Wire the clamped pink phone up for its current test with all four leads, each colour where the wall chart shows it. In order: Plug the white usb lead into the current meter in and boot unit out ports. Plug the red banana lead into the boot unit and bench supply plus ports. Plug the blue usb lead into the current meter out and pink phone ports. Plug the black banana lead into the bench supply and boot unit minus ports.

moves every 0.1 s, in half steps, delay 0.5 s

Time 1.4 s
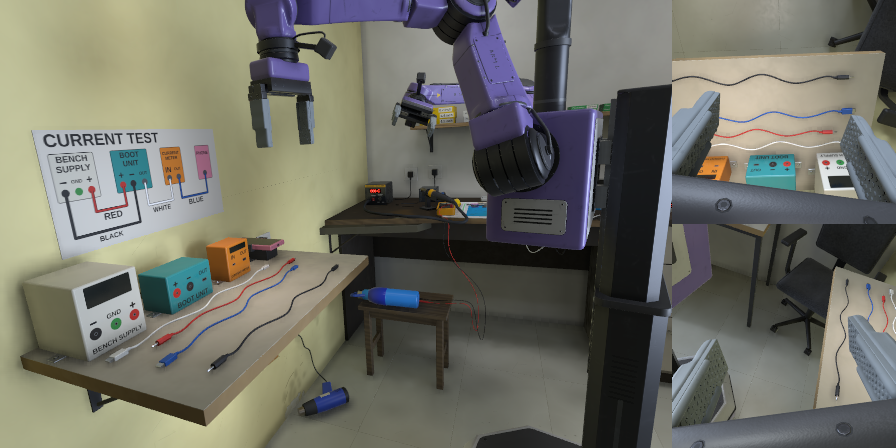C513 R552497523476544414407464507094e649477572 L477503418500600500441500419094e559449438

hold
B500500503
R500500500 B500500510
B500500521
L500500498 B500500533
R498500496 L500500496 B500500544
B500500553
L500500496 B500500561
B500500569
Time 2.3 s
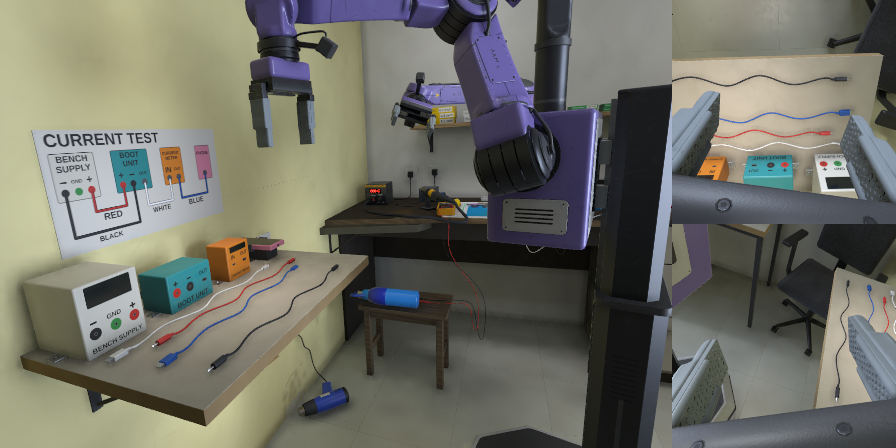C513 R550497521478544413407464505094e646477573 L478503415500600500443500418094e559449437

L502500496 B500500576
B500500581
B500500584
R500500498 B500500586
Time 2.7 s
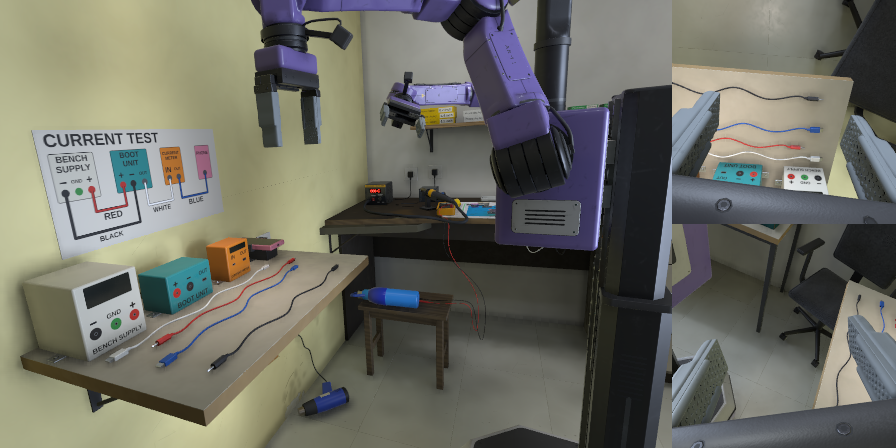C513 R541497510490544411407464492094e629477575 L484503395500600500455500411094e561449428

R500500498 B500500587
B500500587
B500500585
B500500581
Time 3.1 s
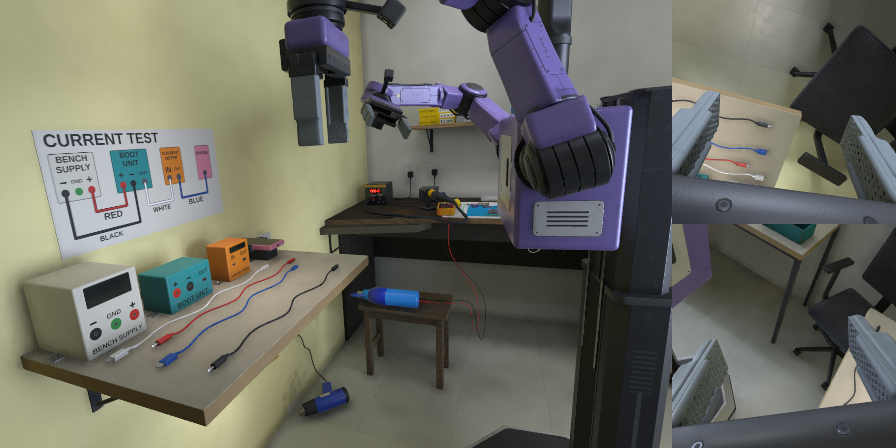C513 R530497492510544411411464472094e601477574 L500503366500600500475500403094e568449416

B500500575
B500500569
B500500561
L499500502 B500500553
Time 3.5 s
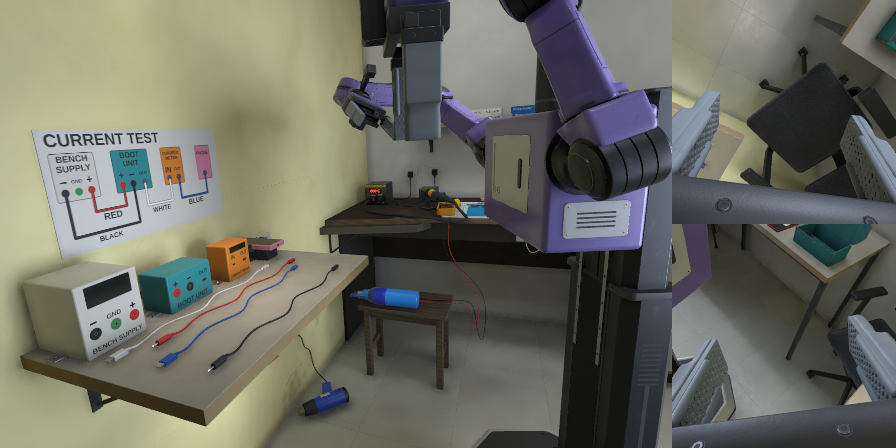C513 R522497468531544416420464452094e572477565 L523503340500600500499500400094e577449404

R500498503 B500500543
B500500533
L497498503 B500500522
hold
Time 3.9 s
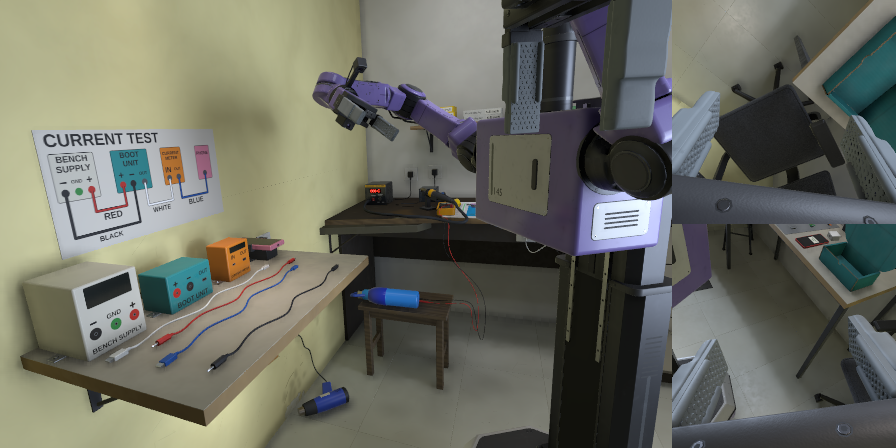C513 R521497449547545424431464437094e551477554 L547503323500600500519500402094e587449397

R499500504 L497498503 B506500503
B518500499
R496502501 B534500500
B547500500
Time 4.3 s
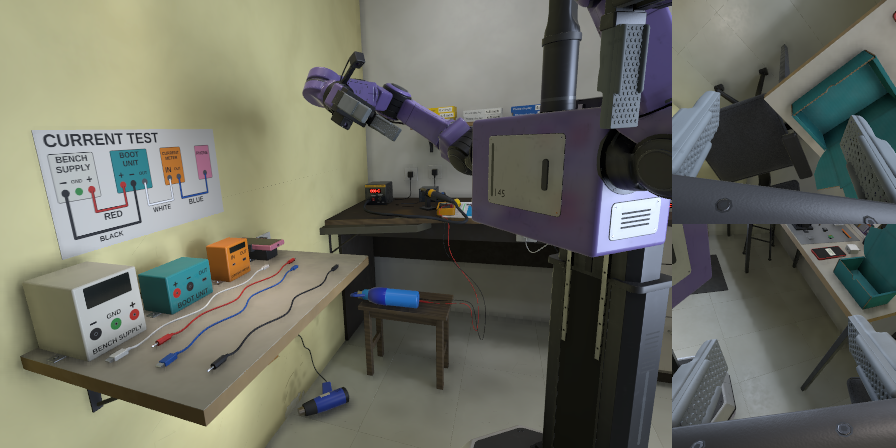C513 R521497439554545429438464430094e541477546 L560503316500600500529500404094e593449394

L487506496 B557500500
B563500500
B564500500
B561500501
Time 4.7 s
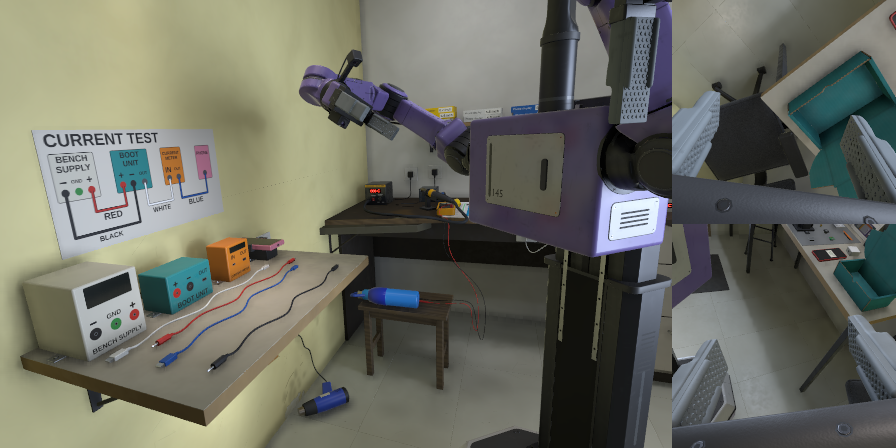C513 R517496438554545429438463430094e534477544 L556502315499600500529500404094e587449392

B552500501
B541500501
B526500500
B511500498
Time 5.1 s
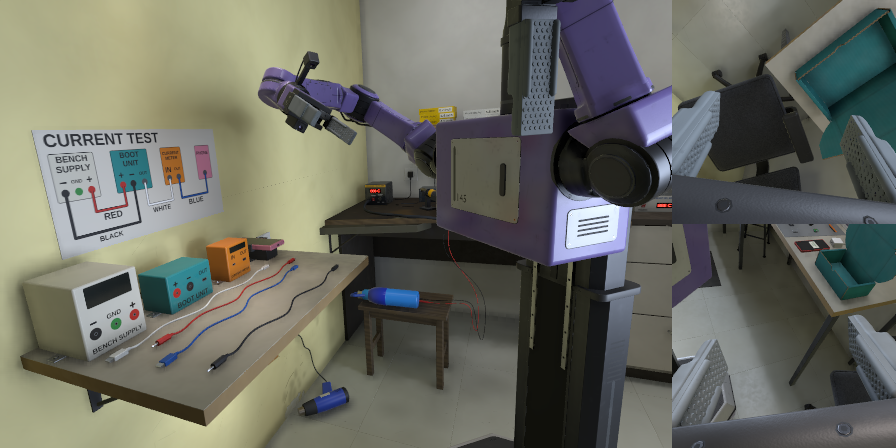C513 R492497430554544429438464430094e511477537 L531503307500600500529500404094e564449385

B501500490
B498500476
L503498503 B499500459
R494502503 B500500444
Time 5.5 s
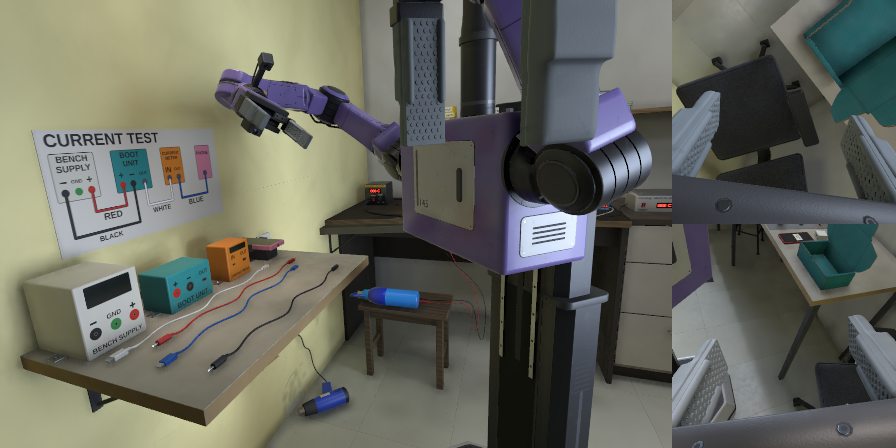C513 R474497424555544429438464430094e494477532 L514503302501600500529500404094e547449380

R493502505 L490502502 B500500433
L495500503 B500500425
B500500422
B500500421
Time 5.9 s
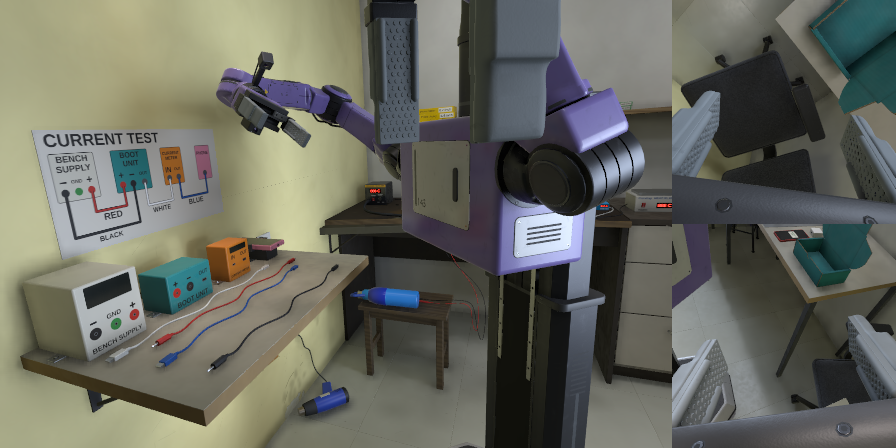C513 R476496430550545426435464434094e500477536 L508503305500600500524500403094e544449381

B500500425
B500500431
B500500442
B500500454
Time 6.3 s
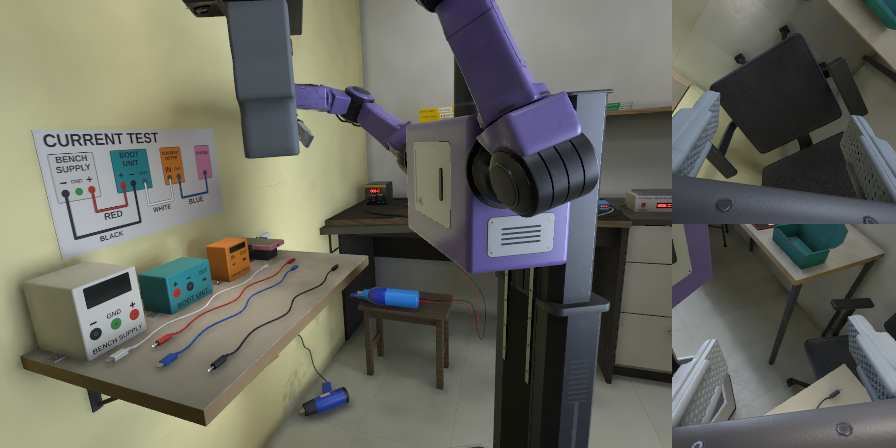C513 R476497451535544417423464448094e521477549 L482503322500600500504500400094e534449388

L503500497 B500500470
R499500496 B500500485
L502500494
hold
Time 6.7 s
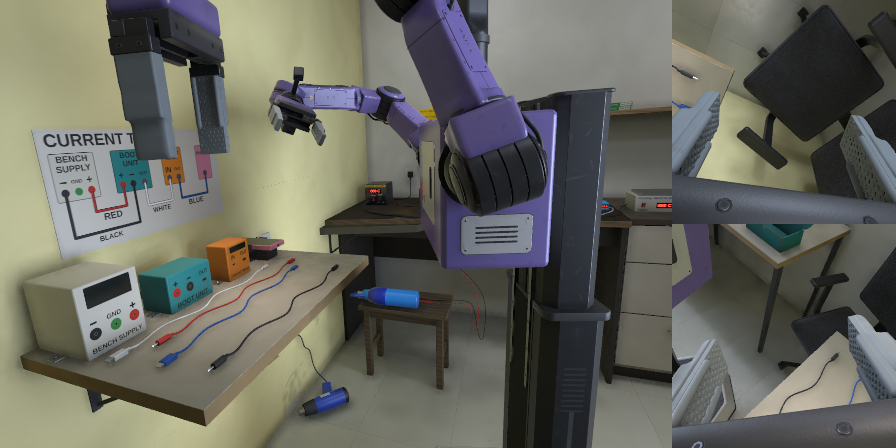C513 R480497470518544412414464464094e544478558 L462503342500600500485500401094e525449397

hold
hold
hold
hold
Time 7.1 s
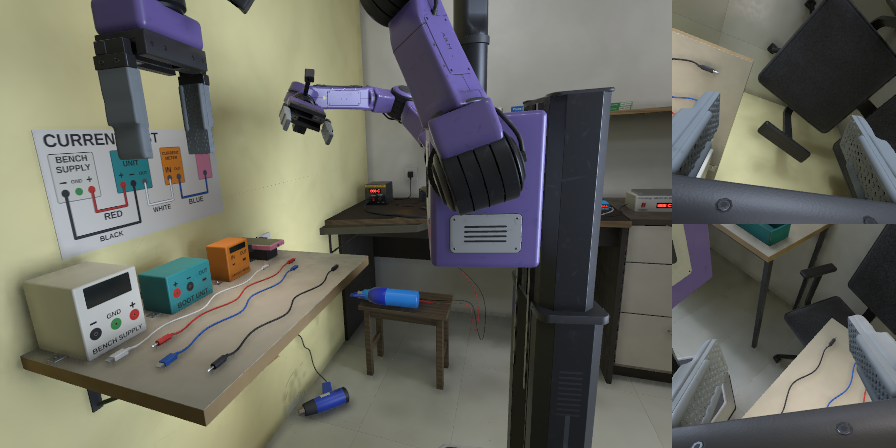C513 R483497475513544411412464469094e551477559 L457503348500600500479500402094e523449400

hold
E499500
E484505
E455513
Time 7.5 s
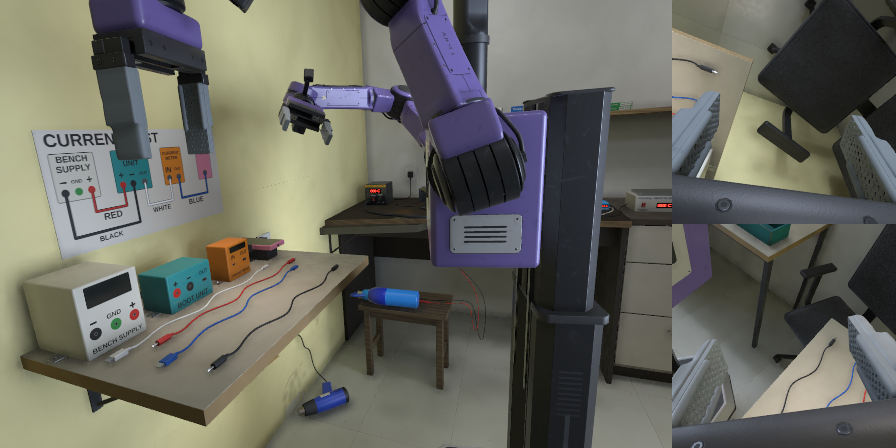C513 R482497474513544411412464469094e551477559 L457503348500600500479500402094e523449400

E422523
E397530
E392532
E408527
E440518
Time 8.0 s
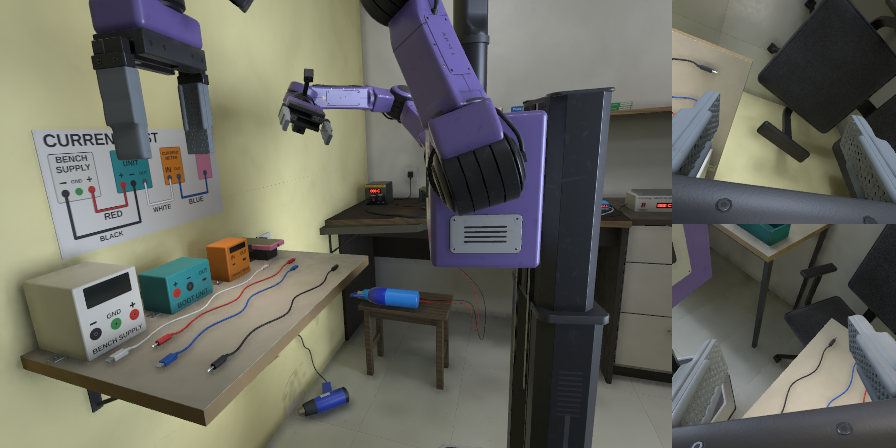C513 R482497474513544411412464469094e551477559 L457503348500600500479500402094e523449400

hold
hold
hold
hold
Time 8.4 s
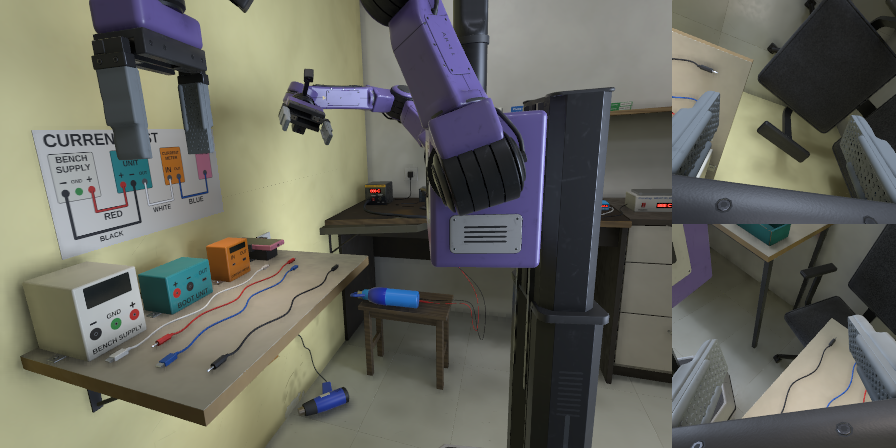C513 R482497474513544411412464469094e551477559 L457503348500600500479500402094e523449400

hold
hold
hold
L496502501
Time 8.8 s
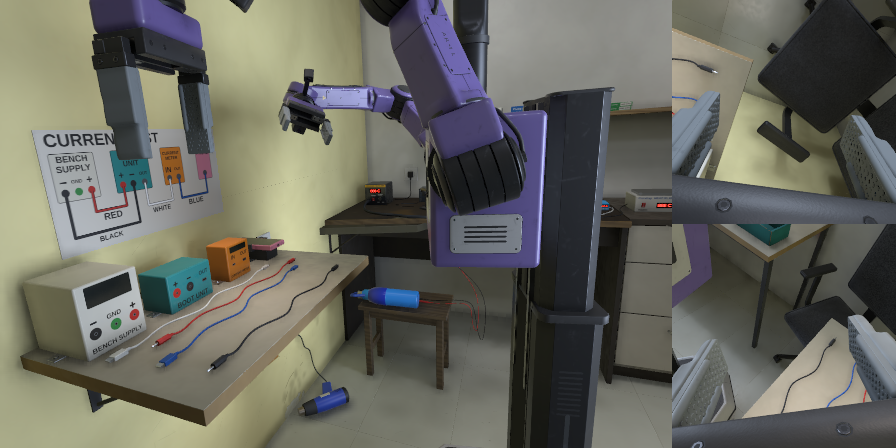C513 R482497474513544411412464469094e551477559 L457503348500600500479500402094e523449400

L490510507503496503500
L477522515506492505500
L464534525511488509500e494498485
L448546538515484510500e491496477
L437556549521478515500e492496471
L426566563525472516500e487498470
L418572578532466518500e484498467
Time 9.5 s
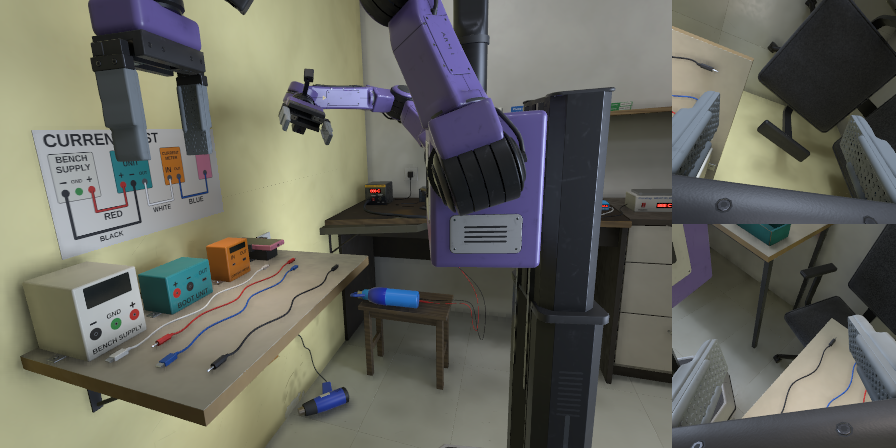C513 R482497474513544411412464469094e551477559 L456504349499600501481501402094e523449400

L413576596536460517500e481498462
L409576611542452517500e482498457
L409574626550444515500e480500454
L413568639555438511500e479502448
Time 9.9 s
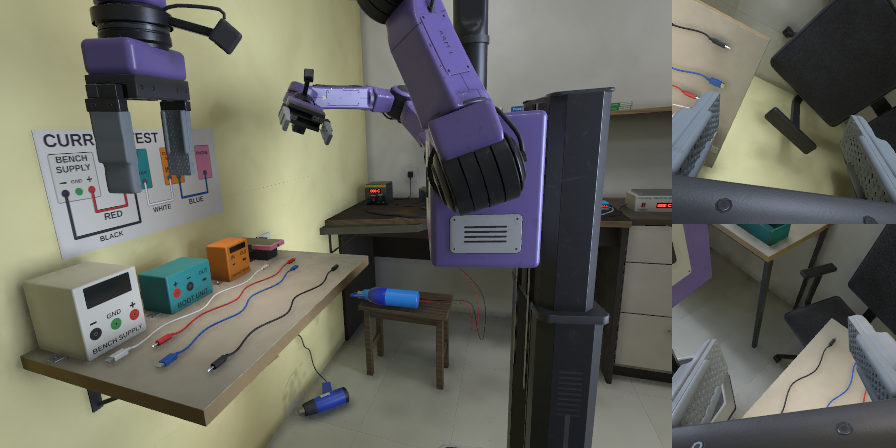C513 R482497474513544411412464469094e551477559 L447512356492599510491509401094e521449396

L418558650562432507500e480504443
L426546661567426502500e478506440
L434532669574420495500e479508435
L447516671578416488500e481510433
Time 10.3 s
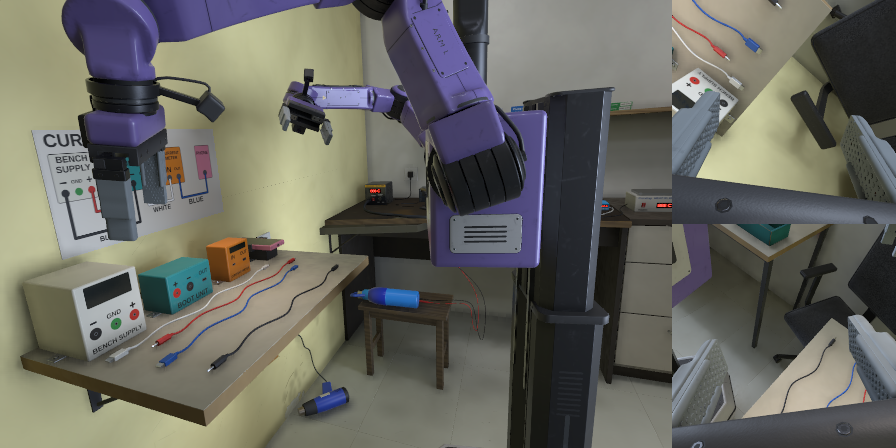C513 R482497474513544411412464469094e551477559 L432525372479594527513531406094e517449390

L460500665579412479500e482512430
L475486653580412473500e481516428
L485476635578410467500e481518428
L494474610571412465500e480522429
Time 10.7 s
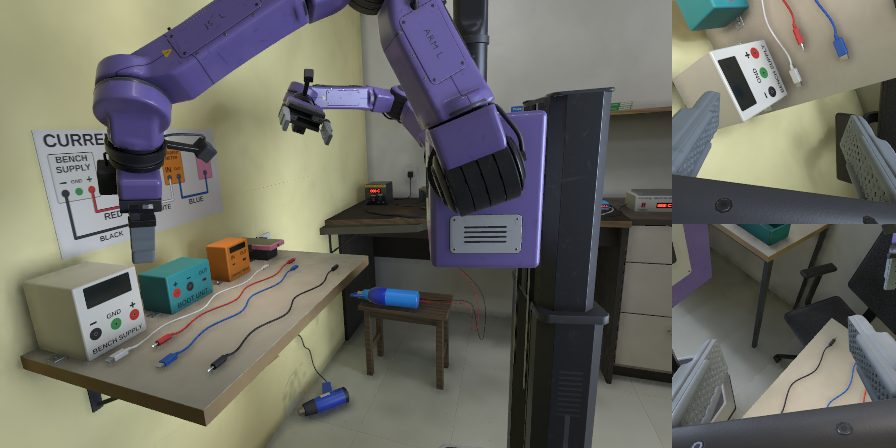C513 R482497474513544411412464469094e551477559 L420533397462580546545560434094e514450381

L498476582563412465500
L499484548553414468500
L497492518544416473500
L493498490533418478500e466538447
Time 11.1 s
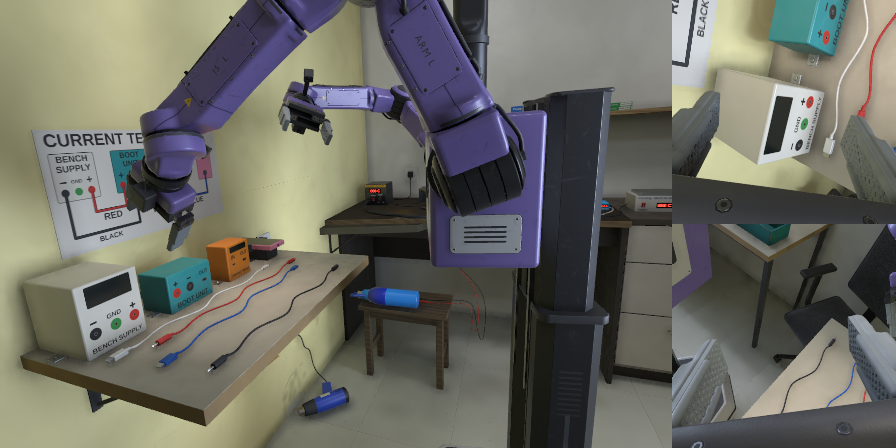C513 R482497474513544411412464469094e551477559 L414533422446564555573568492094e511452371

L489502468527418484500e464540456
L488504449521418488500e467538466
L491502438521416492500e468538470
L496498428520416496500e469538473
